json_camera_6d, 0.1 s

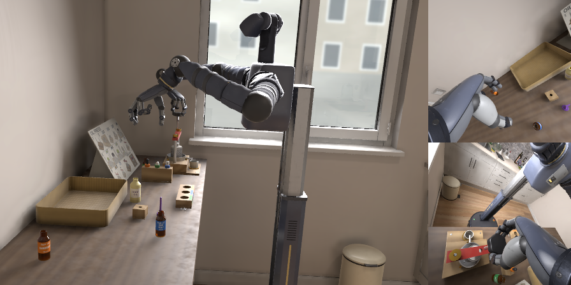R -195 -158 2317, -5 97 22, 81 17 -56, 44, tips 15 16 124, 24 75 125, 6 75 125, -10 43 56, -22 42 51. L -227 -73 1484, -6 97 22, 100 5 3, 73, tips 15 -3 125, 24 -91 126, 7 -91 125, -10 -40 66, -22 -39 59. Base. Camera 682, 6 -97 -22
{"right": {"position": [-0.195, -0.158, 2.317], "rotation": [0.587, -0.146, 0.796, 0.808, 0.169, -0.565], "gripper": 0.044, "thumb": [0.015, 0.016, 0.124], "index": [0.024, 0.075, 0.125], "middle": [0.006, 0.075, 0.125], "ring": [-0.010, 0.043, 0.056], "little": [-0.022, 0.042, 0.051]}, "left": {"position": [-0.227, -0.073, 1.484], "rotation": [-0.016, -0.219, 0.976, 0.998, 0.050, 0.028], "gripper": 0.073, "thumb": [0.015, -0.003, 0.125], "index": [0.024, -0.091, 0.126], "middle": [0.007, -0.091, 0.125], "ring": [-0.010, -0.040, 0.066], "little": [-0.022, -0.039, 0.059]}, "base": [0.000, 0.000, 0.000]}

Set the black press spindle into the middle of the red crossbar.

{"right": {"position": [-0.196, -0.143, 2.320], "rotation": [0.585, -0.146, 0.798, 0.810, 0.169, -0.562], "gripper": 0.029, "thumb": [0.016, 0.038, 0.120], "index": [0.023, 0.064, 0.123], "middle": [0.006, 0.063, 0.122], "ring": [-0.010, 0.043, 0.056], "little": [-0.021, 0.041, 0.051]}, "left": {"position": [-0.228, -0.073, 1.484], "rotation": [-0.016, -0.219, 0.975, 0.998, 0.050, 0.028], "gripper": 0.073, "thumb": [0.015, -0.002, 0.125], "index": [0.024, -0.091, 0.126], "middle": [0.007, -0.091, 0.125], "ring": [-0.010, -0.040, 0.066], "little": [-0.021, -0.039, 0.059]}, "base": [0.000, 0.000, 0.000]}
